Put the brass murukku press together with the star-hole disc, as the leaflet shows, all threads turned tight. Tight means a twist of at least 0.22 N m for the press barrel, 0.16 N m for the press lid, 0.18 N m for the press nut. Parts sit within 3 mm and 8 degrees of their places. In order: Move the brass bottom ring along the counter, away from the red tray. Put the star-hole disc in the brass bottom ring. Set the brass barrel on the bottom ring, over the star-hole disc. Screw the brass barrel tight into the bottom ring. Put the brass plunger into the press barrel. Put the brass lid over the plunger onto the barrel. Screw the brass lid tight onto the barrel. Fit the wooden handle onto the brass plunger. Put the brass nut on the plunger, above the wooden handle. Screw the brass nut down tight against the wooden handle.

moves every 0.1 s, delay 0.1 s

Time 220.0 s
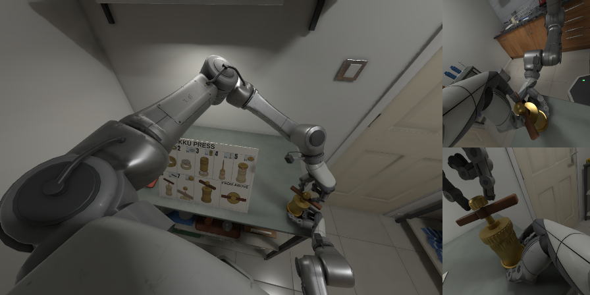C547 R580668312453553571584501554037t513515634i516588635m507548568r489546560e560646177 L579632313498600500432498574019t515474634i516424635m507453580r489457571e492544357 E532547

Rt501526495
Rt501526495 L499500500500500499500
Rt501526496
Rt501526496
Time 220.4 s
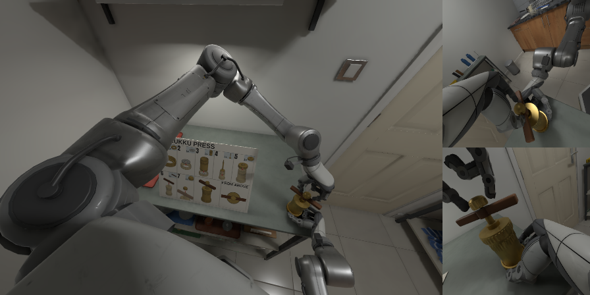C547 R579668312453553571584501554037t513514634i516588635m507548568r489546560e559646177 L579632313499600500423500564019t515474634i516424635m507453580r489457571e491541357 E532547

Rt501526495 Lt500498500i500502500
Rt501526495 Lt501497500i500504500
Rt501526495 L499499499500501500500i500504500
Rt501526496 L499500499500502500500t501497500i500504500
Rt501526496 L499500499500503500500t500498501i500504500
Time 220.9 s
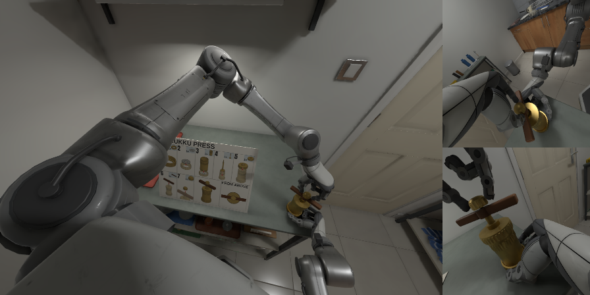C547 R579668312453553571584501554037t513515634i516588635m507548568r489546560e559646177 L579632313500600500424500565015t515471634i516427635m507453580r489457571e491541357 E532547

Rt501526495 L499500500500505500500t500498501i500504500
Rt501526495 L499499500500512500500t500497500i500505500
Rt501526495 L499499500500522500500t501495500i499500500
Rt501526496 L499500499500534500500t500497499i500503499
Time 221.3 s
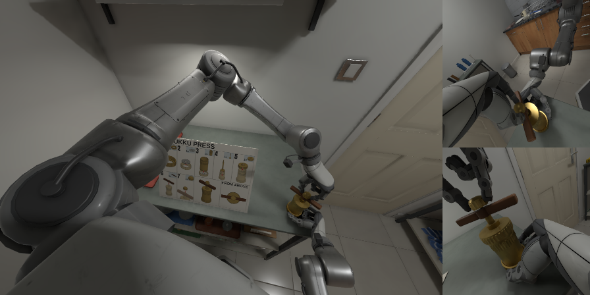C547 R579668312453553571584501554037t513514634i516588635m507548568r489546560e559646177 L579632313500600500433500574011t515469634i516430636m507453580r489457571e491547358 E532547

Rt501526496 L499500500500546500500t501492498i502510497m500500499r500500499
Rt501526496 L500500499500554500500t501487496i503517495m500500496r500500497
Rt501526495 L500499499500557500500t501484495i503519494
Rt501527495 L500499499501557500500t501484495m500500497r500500497
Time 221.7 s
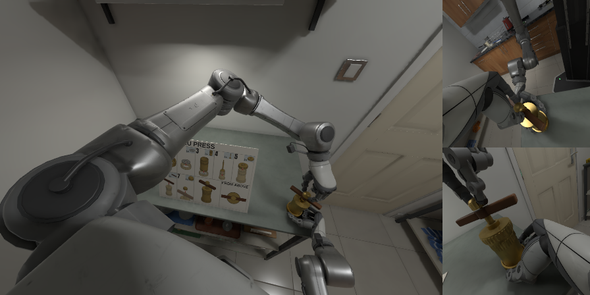C547 R580668312453553571584501554037t513514634i516587635m507548568r489546560e559646177 L579632313500600500485500599009t516467634i517431635m507453578r489457570e500554353 E532547

Rt501527495 L500499499501558500500t501484495m500500497r500500497
Rt501527495 L500499499501558501500t501484495m500500497r500500497
Rt501527495 L500499500502557501500t501484495m500500497r500500497
Rt501527495 L499498500502557500500t501484495m500500497r500499497
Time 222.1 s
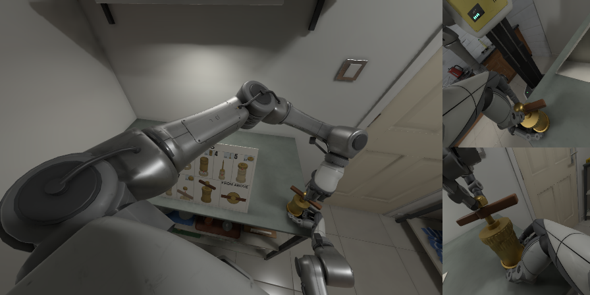C547 R579668312453553571584501554037t513514634i516587635m507548568r489546560e559646177 L579633313501600499564501577009t516467634i517431635m507453574r489457566e519556339 E532547

Rt501527495 L499499500502557500500t501484495m500500497r500499497
Rt501527495 L499499500502557500500t501484495m500500497r500499497e523476473
Rt501527495 L499499500502558500500t501484495m500500497r500499498
Rt501527495 L499499500502558500500t501484495m500499498
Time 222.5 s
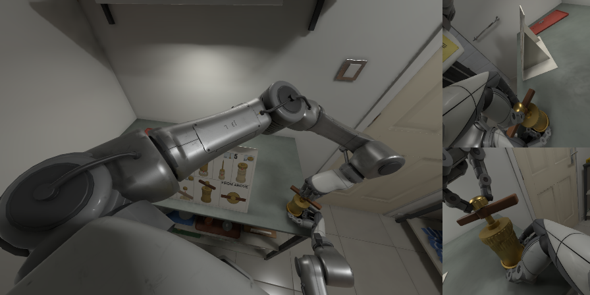C547 R579668312453552571584501554037t513514634i516587635m507548568r489546560e559646177 L579633313501600499600499506009t516467634i517431635m507453570r489455562e530549327 E532547

Rt501527495 L499498500501557500500t501484495r500498499
Rt501527495 L499498500501558500500t501484495m500499499
Rt501527495 L499499500501558500500t501484495
Rt501527495 L499499500501557500500t501484495
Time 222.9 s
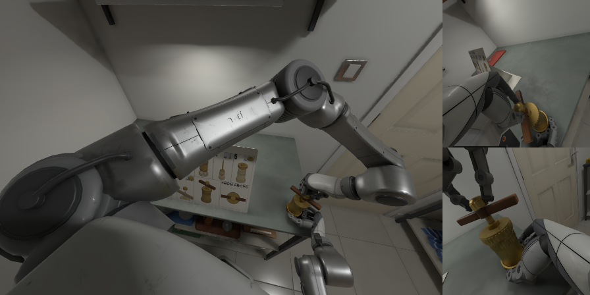C547 R579668312453552571584501554037t513514634i516587635m507548568r489546560e558646177 L579633313500600499570500429009t516467634i517431635m507452568r489453560e532537323 E532547

Rt501527495 L499498500500556500500t501484495
Rt501527495 L498499500500556500500t501484495
Rt501527495 L498499500500557499500t501484495
Rt501527495 L498498499499557499500t501484495
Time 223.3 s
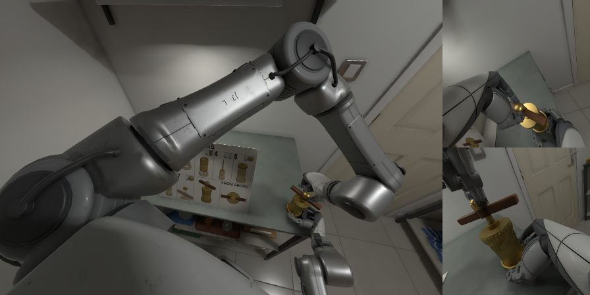C547 R579668312453552571584501554037t513514634i516587635m507548568r489546560e559646178 L579633314499600500494500400010t516467634i517432635m507451568r489453560e528524325 E532547

Rt501527495 L498499499499556500500t501484495e475480519
Rt501527495 L498499500500556500500t501484495
Rt501527495 L499499500500556499500t501484495
Rt501527495 L499499500499552499500t501484495e479487513
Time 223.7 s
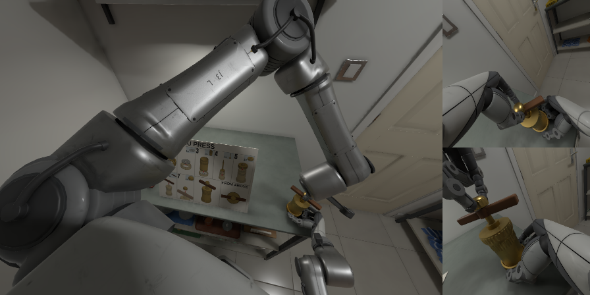C547 R579668312453552571584501554037t513514634i516587635m507548568r489546560e559646177 L579633313499600501422500438010t516467634i517432635m507451567r489453560e518515333 E532547

Rt501527495 L498499501499543500500t501484495
Rt501527495 L498498501499530500500t501484495
Rt501527495 L499498501499514500500t501484495
Rt501527495 Lt501484495
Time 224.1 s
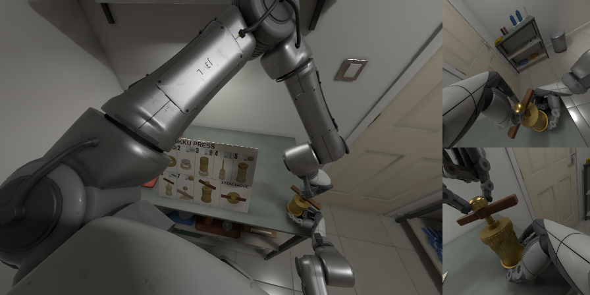C547 R579668312453552571584501554037t513514634i516587635m507548568r489546560e559646177 L578632313500600501400500499010t516467634i517431635m507451567r489453560e512509335 E532547

Rt501527495 Lt501484495
Rt501527495 L499499500t501484495
Rt501527495 Lt500491498i501509498
Rt501527495 Lt500499500i500501500
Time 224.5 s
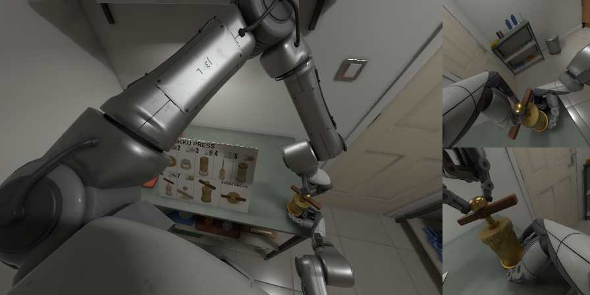C547 R579668312453552571584501554037t513514634i516587635m507548568r489546560e559646177 L578632313500600500400500499010t516468634i516431635m507451567r489453560e512510335 E532547

Rt501527495 L500499500500499500500t500501500i500499500
Rt501527495 L499499500500497500500
Rt501526495 L499499500500492500500t500500499i500499500
Rt501527495 L499499499500484500500t500501500
Rt501527495 L499499499500471500500t499504500i500496500
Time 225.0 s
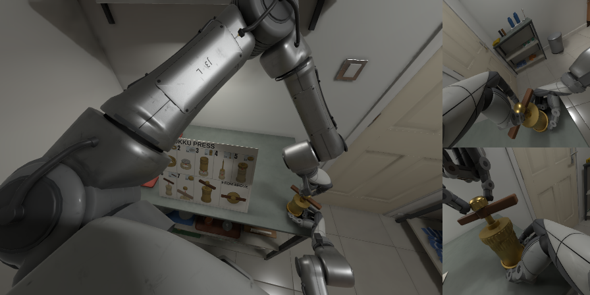C547 R579668312453552571584501554037t513514634i516587635m507548568r489546560e559646177 L579632313500600500400500494013t515469634i516429636m507451567r489453560e512510335 E532547

Rt501527495 L499499499500456500500t499505500i500496500m500501505r500502505e511514497
Rt501526495 L499500500500446500500t499503500m500501506r500503507
Rt501526495 L500500499501443500500m500500506r500503507
Rt501526495 L499500499501442500500i500499500m500500503r500501506e530519477
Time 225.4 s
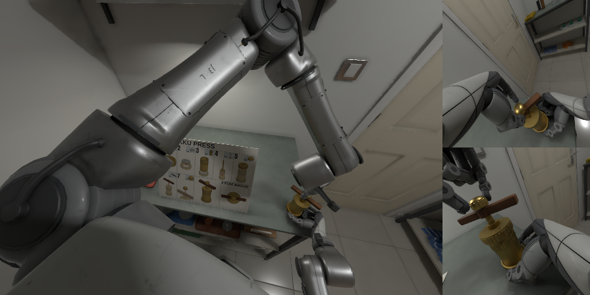C547 R580668312453553571584501554037t513514634i516587635m507548568r489546560e559646177 L579632313500600499427499432019t515474634i516425636m507452573r489456566e519517333 E532547

Rt501526495 L499500499501441501500m500500502
Rt501527495 L499500499501441501500m500500502
Rt501526496 L499500499501442501500m500500502r500500501
Rt501526495 L499500500500442500500m500500502
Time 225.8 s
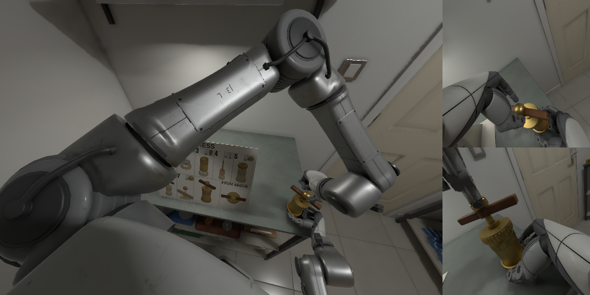C547 R579668312453552571584501554037t513514634i516587635m507548568r489546560e559646178 L579632314500600500503500400020t515474634i516424636m507452576r489456571e528527325 E532547

Rt501526495 L499500499500442500500m500500502
Rt501527495 L499500499500442500500m500500502
Rt501527496 L499500500500442500500m500500502
Rt501527495 L499500500500442500500m500500502
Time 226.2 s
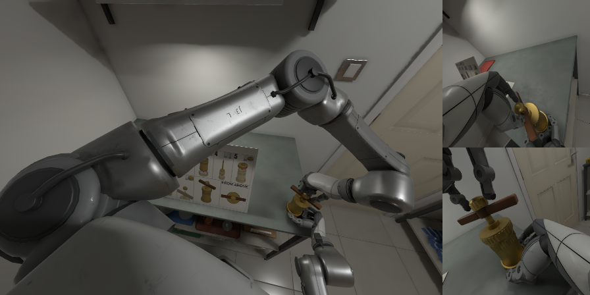C547 R579668312453552571584501554037t513514634i516587635m507548568r489546560e559646178 L579632313500600500570500429020t515474634i516424636m507453578r489457571e532537323 E532547

Rt501527495 L498500501500443500500
Rt501527495 L498500500500443500500
Rt501527495 L498500500500443500500
Rt501527495 L499500501500442499500
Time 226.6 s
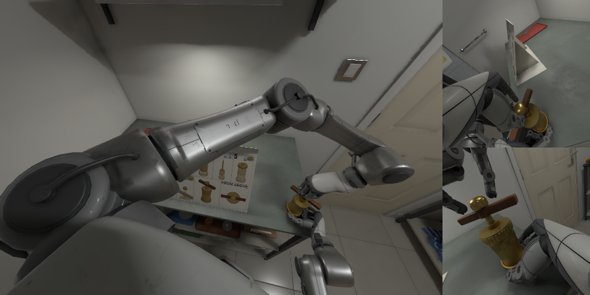C547 R579668312453552571584501554037t513514634i516587635m507548568r489546560e559646177 L579632313500600501600500506020t515474634i516424636m507453580r489457571e530550327 E532547

Rt501527495 L499500501499442499500e471515531
Rt501527495 L498500501499442499500
Rt501527495 L498500500500442499500
Rt501527495 L498500500500442499500
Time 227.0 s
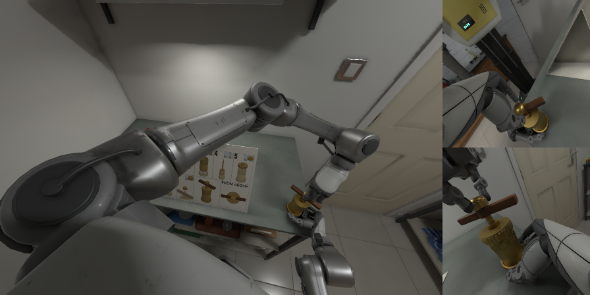C547 R579667312453553571584501554037t513514634i516587635m507548568r489546560e559646177 L579632313499600501553500585020t515474634i516424636m507453580r489457571e514556343 E532547

Rt501527495 L498499500499442499500
Rt501527495 L498499500499442498500e451491532
Rt501527495 L498499500500442498500
Rt501527495 L498499499500446498500
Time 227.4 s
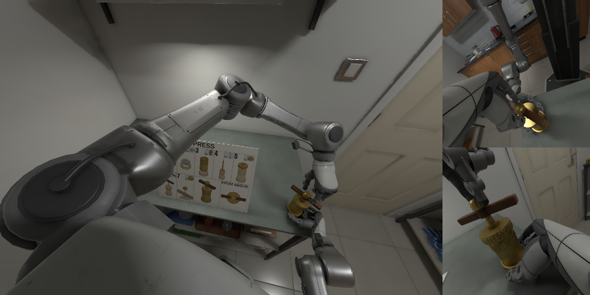C547 R579668312453553571584501554037t513514634i516587635m507548568r489546560e559646177 L579632313498600501482499598020t515474634i516424636m507453580r489457571e500555353 E532547

Rt501527495 L499499498500455498500
Rt501526495 L499498499500469498500
Rt501526495 L499498499500485498500
Rt501526495
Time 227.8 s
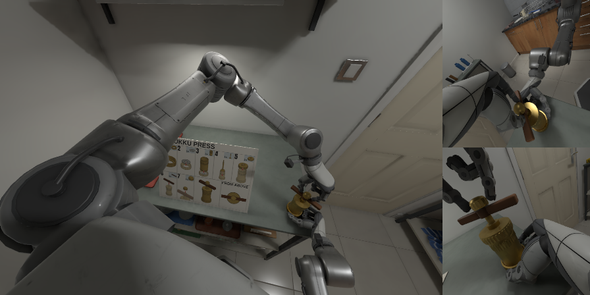C547 R580668312453553571584501554037t513514634i516588635m507548568r489546560e559646177 L579632313499600500426499567019t515474634i516424636m507453580r489457571e491543357 E532547

Rt501526496
Rt501526496
Rt501526495 Lt501497500i500504500
Rt501526495 Lt501496500i500506500
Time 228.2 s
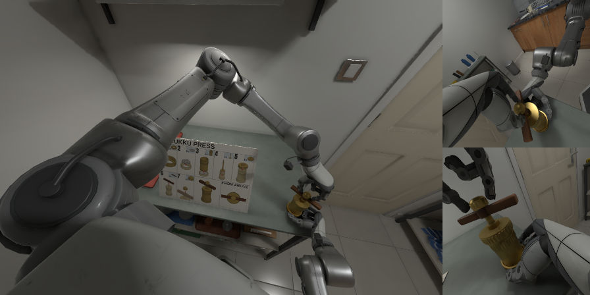C547 R580668312453553571584501554037t513514634i516587635m507548568r489546560e559646177 L579632313500600500423500564019t515474634i516424636m507453580r489457571e490542358 E532547

Rt501527495 L500500499500501500500t501496500i500506500
Rt501526496 L500500499500502500500t500496500i500506500
Rt500526496 L499499500500503500500t500497500i500506499
Rt500526495 L499499500500505500500t500499500i500504499
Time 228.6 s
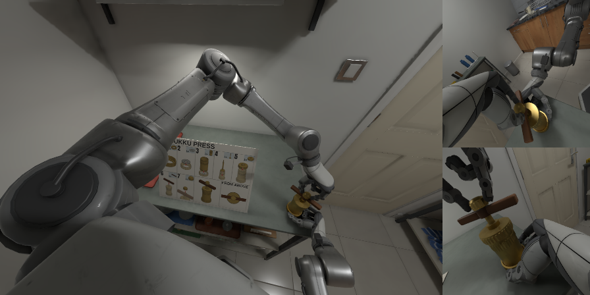C547 R580668312453553571584501554037t513514634i516587635m507548568r489546560e559646177 L579632313500600500425500566012t515470634i516430636m507453580r489457571e490543358 E532547

Rt501527495 L499499500500511500500t500493498i501510497m500500499r500500498
Rt500527495 L499499500500522500500t501486496i502515495m500500496r500500497
Rt500526495 L499500500500534500500t501484495i503517494r500500497
Rt500526495 L500499500500546500500t501483495i503518494m500500497r500500497
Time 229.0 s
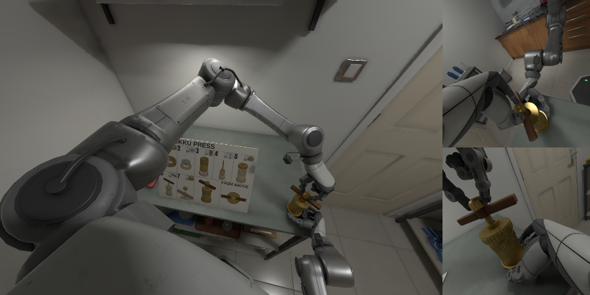C547 R580668312454553571584501554037t513514634i516587635m507548568r489546560e559646177 L579633313500600500448500586010t516468634i516432635m507453576r489456568e492551357 E532547

Rt500527496 L500499499500554500500t501484495m500500497r500500497
Rt500526496 L500499499500557500500t501484495m500500497r500500497
Rt500527495 L500499499501557501500t501484495m500500497r500499497
Rt500527495 L500499500501557501500t501484496m500500497r500499497
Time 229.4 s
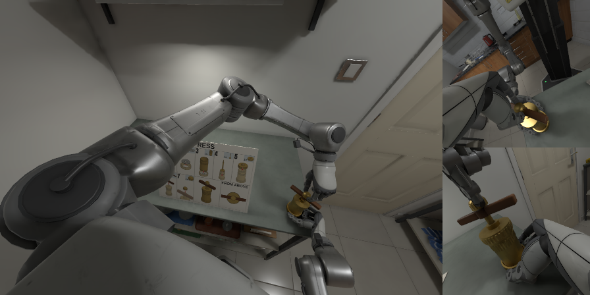C547 R579668312453553571584501554037t513514634i516587635m507548568r489546560e559646177 L579633313501600499516501599009t516468634i516432635m507452573r489456565e504557350 E532547

Rt500527495 L499499500501557501500t501484496m500500497r500499497
Rt500527495 L499498500501557500500t501484495m500500497
Rt500527495 L499499500502558500500t501484495m500499497r500499498
Rt500527495 L499499500502558500500t501484495
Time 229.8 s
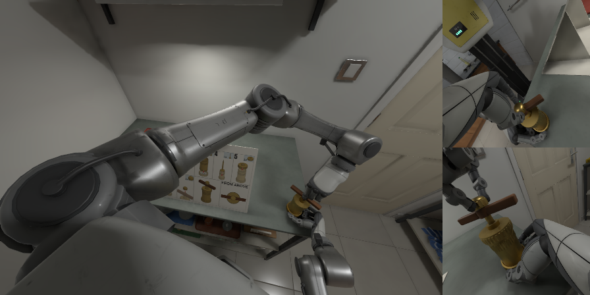C547 R579668312453552571584501554037t513514634i516587635m507548568r489546560e558646177 L579633313501600498584500555009t516468634i516432635m507452569r489455561e522556335 E532547

Rt500527495 L499499500502557501500t501484495r500498499
Rt500527495 L499499500502557500500t501484495
Rt500527495 L499499500502558500500t501484495
Rt500527495 L499498500501558500500t501484495
